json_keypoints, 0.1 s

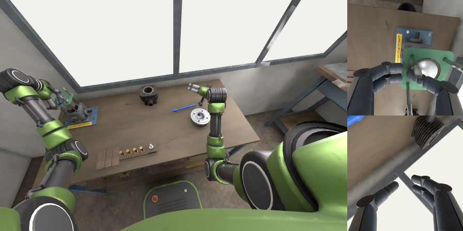R 657 -255 170, 83 45 -33, -17 77 61, 26, tips 0 -22 145, 12 21 147, -12 21 147. L 666 498 182, 1 1 -100, 100 1 1, 6, tips 0 11 130, 12 -12 131, -12 -12 131. Base. Camera 105 -15 709, 56 -12 -82, -22 -98 0
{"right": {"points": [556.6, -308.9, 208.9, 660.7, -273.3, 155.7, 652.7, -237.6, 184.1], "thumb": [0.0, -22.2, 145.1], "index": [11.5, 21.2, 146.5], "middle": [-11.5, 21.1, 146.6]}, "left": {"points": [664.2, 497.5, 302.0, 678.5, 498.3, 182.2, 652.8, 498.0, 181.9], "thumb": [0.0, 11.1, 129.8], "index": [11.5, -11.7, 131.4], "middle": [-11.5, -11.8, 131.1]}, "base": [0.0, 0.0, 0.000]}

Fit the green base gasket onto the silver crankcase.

{"right": {"points": [556.7, -308.8, 208.9, 660.8, -273.3, 155.6, 652.7, -237.4, 184.2], "thumb": [0.0, -22.1, 145.0], "index": [11.5, 20.8, 146.4], "middle": [-11.5, 20.8, 146.5]}, "left": {"points": [664.2, 497.5, 302.2, 675.6, 498.3, 182.4, 655.6, 498.1, 182.1], "thumb": [0.0, 9.1, 127.8], "index": [11.5, -9.7, 129.4], "middle": [-11.5, -9.8, 129.1]}, "base": [0.0, -0.2, 0.000]}
